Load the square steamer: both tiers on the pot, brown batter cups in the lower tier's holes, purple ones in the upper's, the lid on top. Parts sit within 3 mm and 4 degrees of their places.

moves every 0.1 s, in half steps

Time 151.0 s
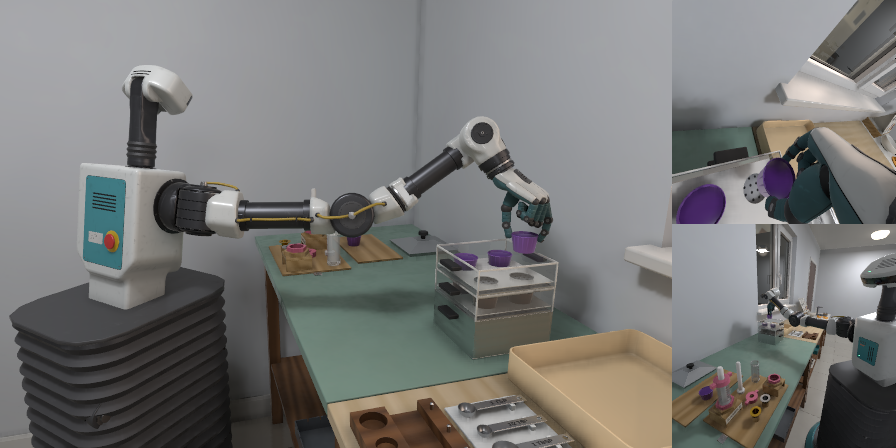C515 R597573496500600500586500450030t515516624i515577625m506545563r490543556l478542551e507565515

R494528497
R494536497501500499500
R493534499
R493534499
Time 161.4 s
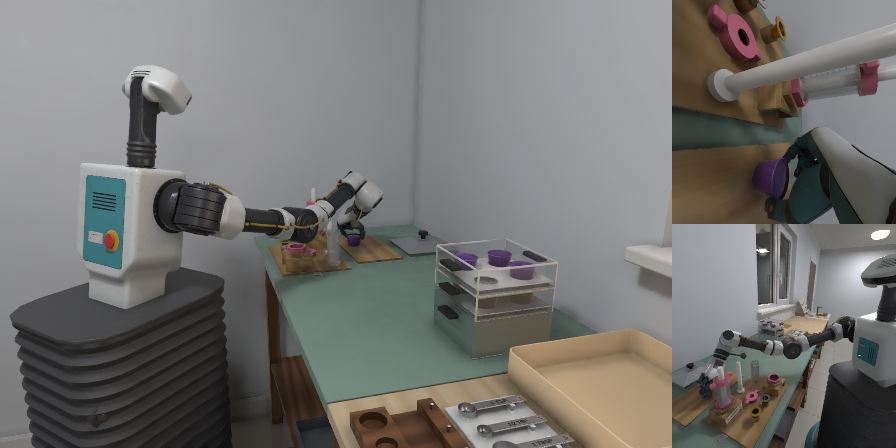C515 R515622672527582551411500546030t515515624i515576625m506544571r490540563l479539557e471588582

R496464496500502500500m500500497r500500497l501501497
R498444493500510500500t500509499m500500497
R501440484500522500500m500500497r500500497l500500498
R506448473500534500500m500500497r500501497l500500498
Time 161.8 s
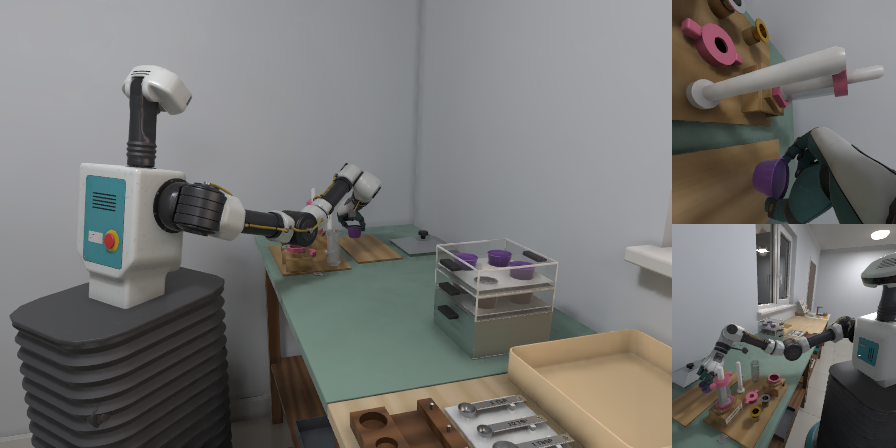C515 R516613670531582548417500555030t515515625i515576625m506544567r490540560l479540554e471591581

R513450460500540500500
R520450450500540500500m500500497r500501498l500501498
R527452443500540500500
R531454438500540500500
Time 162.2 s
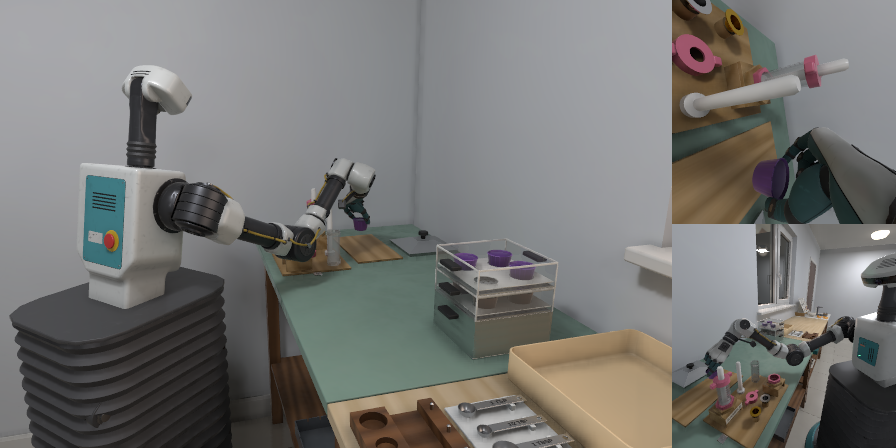C515 R522604660543582537435500576030t515515624i515576625m506544564r490541557l479540552e470600577

R532454434500540500500m500501498r499501499l500501499
R534454433500540500500
R537456433499540499500
R539456430499542499500r500501499
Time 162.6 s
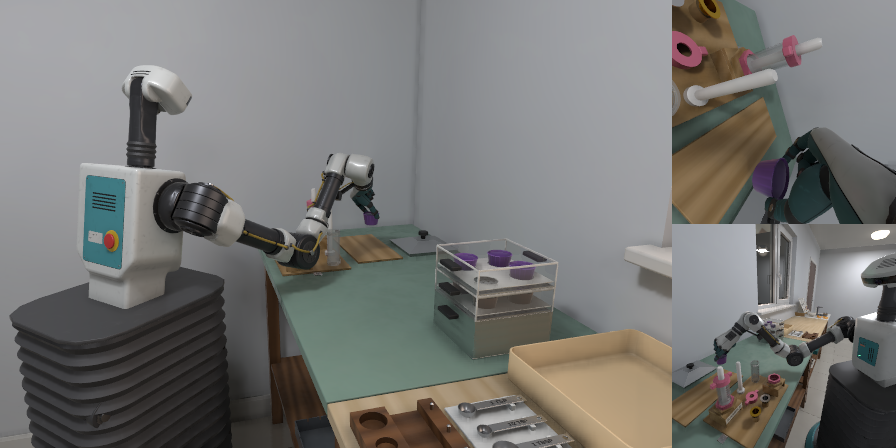C515 R530595646552582524459500591031t515515624i515576625m506545562r490542557l478541551e472604572

R539456430500540500500
R541458428500540500500
R541458428499540499500
R541458428499542499500
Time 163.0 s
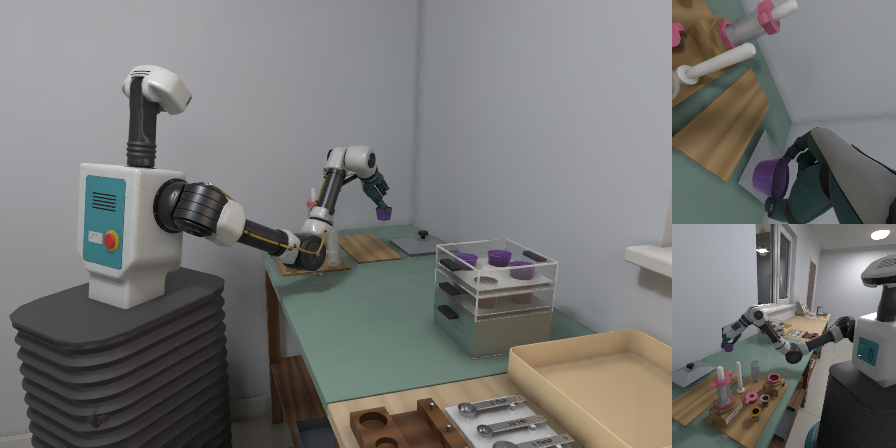C515 R539588631557582508486500599031t515515624i515576625m506545562r490542556l478541551e476604568

R542458430500542500500
R544460431500540500500
R545462430499540499500
R544462428499540499500
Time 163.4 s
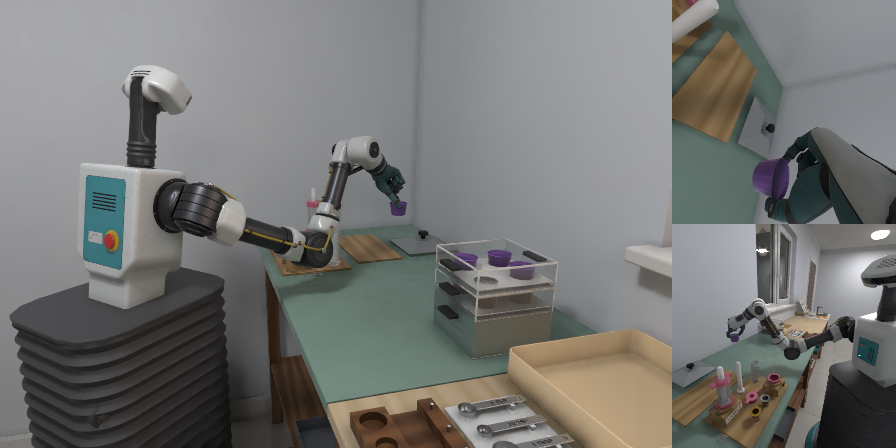C515 R548581616556582492515500599031t515515624i515576625m506545562r490542556l478541551e481601565

R544462428500540500500
R542464430500540500500
R544464431499540499500
R545466430499540499500
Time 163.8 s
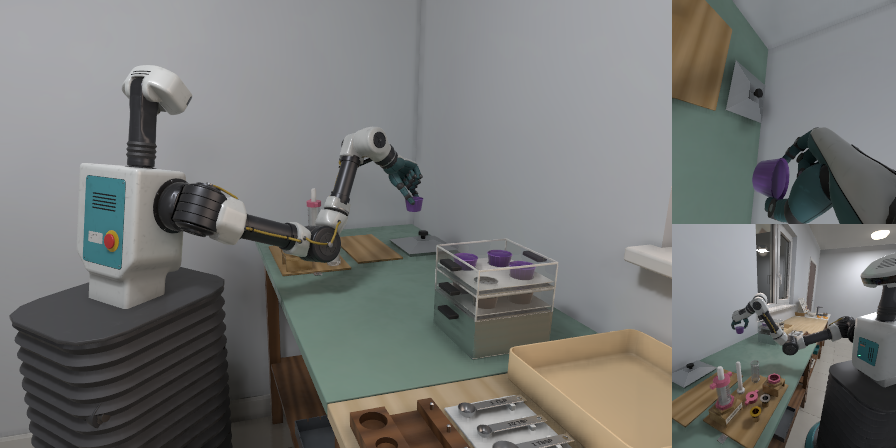C515 R557574601552582476541500591031t515515624i515576625m506545562r490542556l478541551e486596562

R544468428500542500500
R543470425500542500500
R541470428499540499500
R542470427499540499500
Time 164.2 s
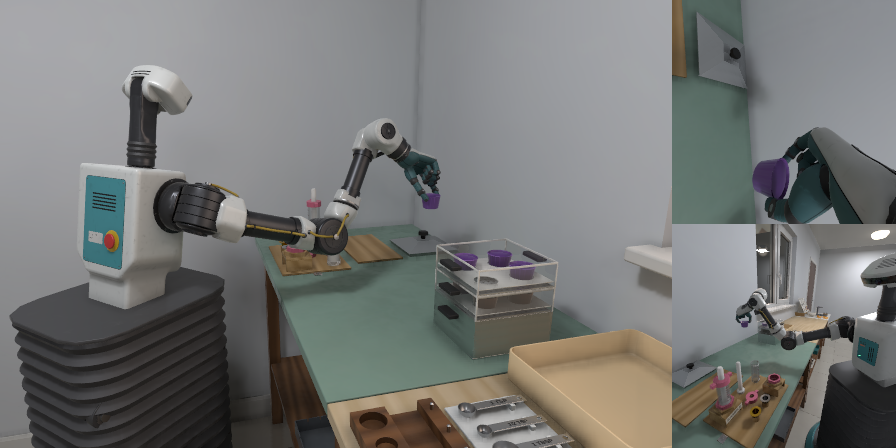C515 R566569586543582463566500576031t515515624i515576625m506545562r490542556l478541551e491590559

R541472425499540499500
R538476423499540499500
R536478421499540499500
R535480417500540500500
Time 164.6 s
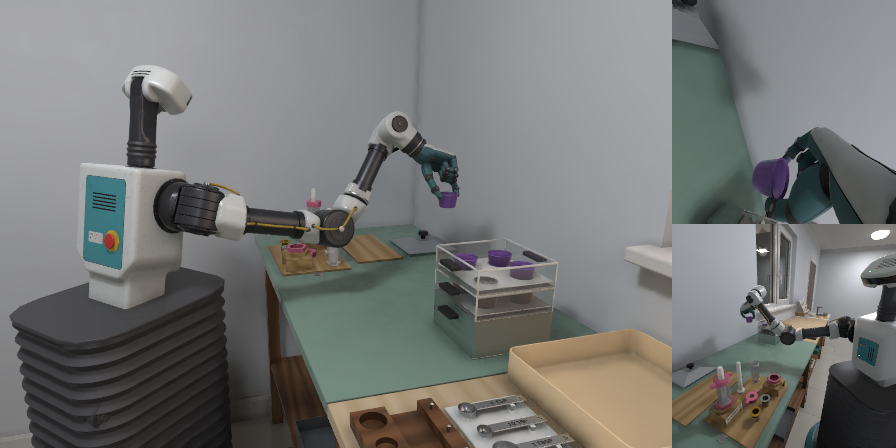C515 R575565570531582452584500554031t515515624i515576625m506545562r490542556l478541551e495584556

R532484414501540499500
R529486412501540499500
R527490407499540499500
R523492403499540499500
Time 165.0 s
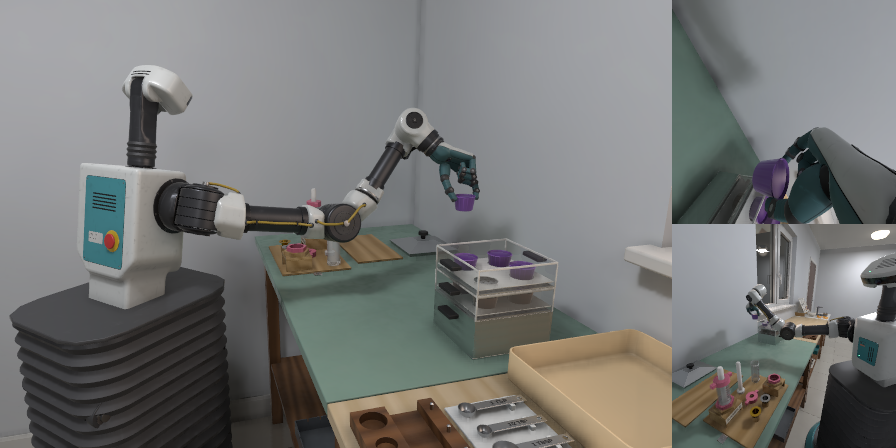C515 R581564551516582445596500529031t515515624i515576625m506545562r490542556l478541551e499579550

R517496398499540499500
R512500392500540500500
R506504387500540500500
R501508385500542500500
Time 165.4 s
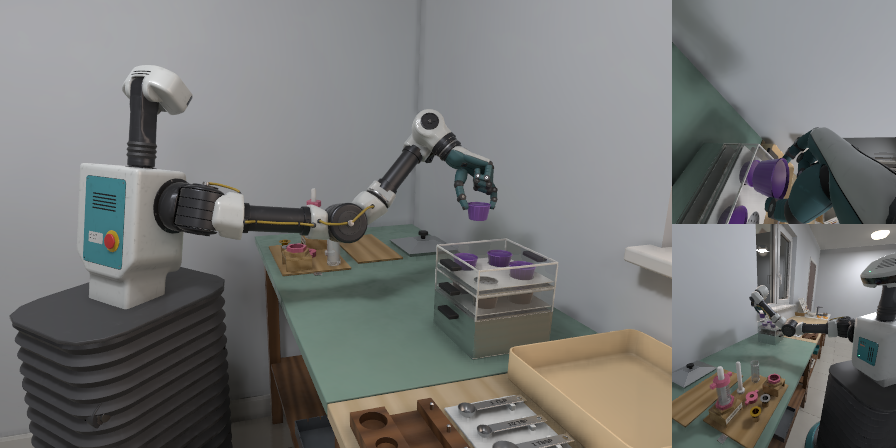C515 R583565529500582443600500501031t515515624i515576625m506545562r490542556l478541551e503576541

R496512386499542499500
R492514387499540499500
R486516390500540500500
R482516397500538500500
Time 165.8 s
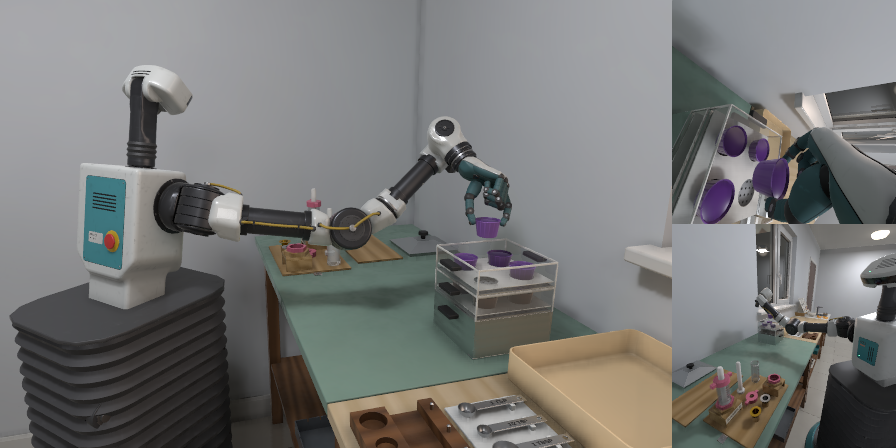C515 R581569507484582445596500472031t515515624i515576625m506545562r490542556l478541551e505577528

R479516411500536500500
R480516426500534500500
R483512442500528500500
R485508458499522501500
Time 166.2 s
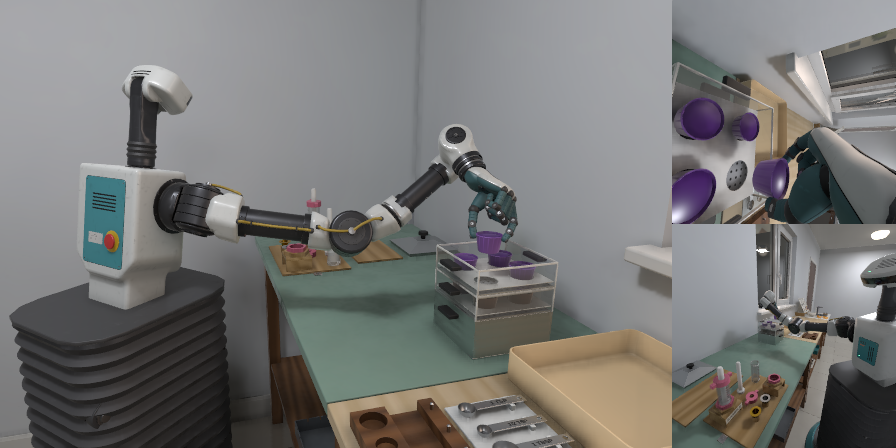C515 R578572493473582450588500453031t515515624i515576625m506545562r490542556l478541551e506577518

R490504479
R493498493499504499500
hold
hold
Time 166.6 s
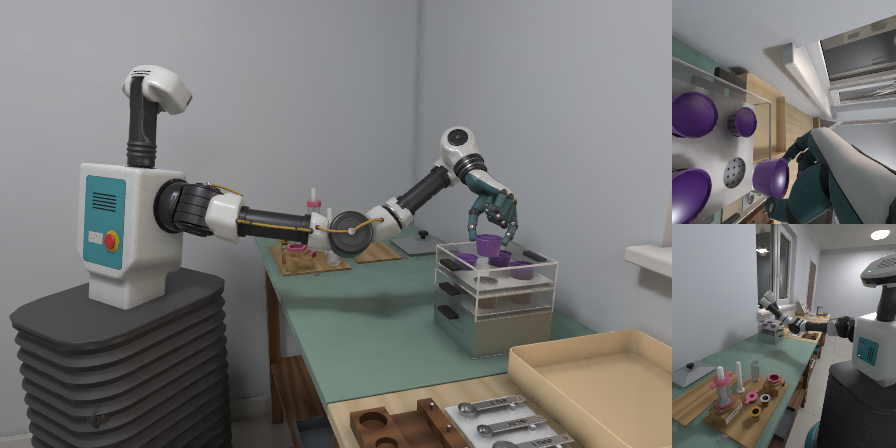C515 R577573492471582450586500450031t515515624i515576625m506545562r490542556l478541551e506577517

hold
hold
hold
R496498502
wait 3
R494510497
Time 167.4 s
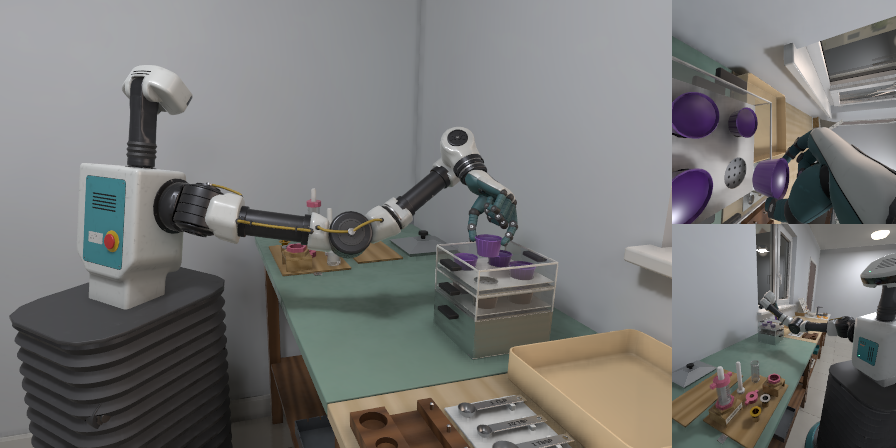C515 R577573492471582450586500450031t515515624i515576625m506545562r490542556l478541551e506577517

R496526496501500501500
R496536496
R496536499
R496534499
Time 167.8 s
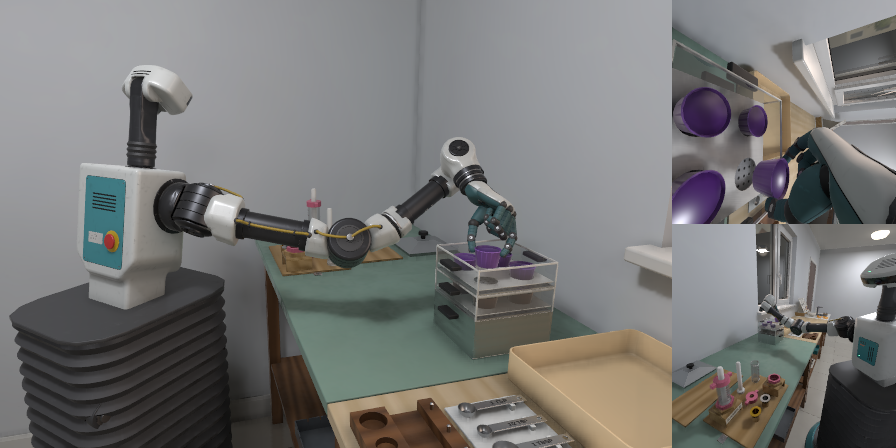C515 R577580491471582451586501450031t515515624i515576625m506545562r490542556l478541551e505581512

R496532499
R496528499
R494524500
R494520500
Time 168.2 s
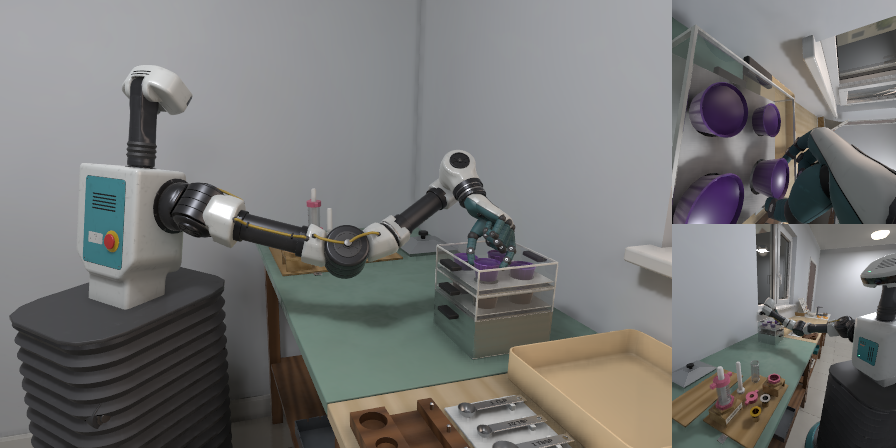C515 R577587492471582451586501450031t515515624i515576625m506545562r490542556l478541551e503584507

R496514499
R496508499
R496504499
hold
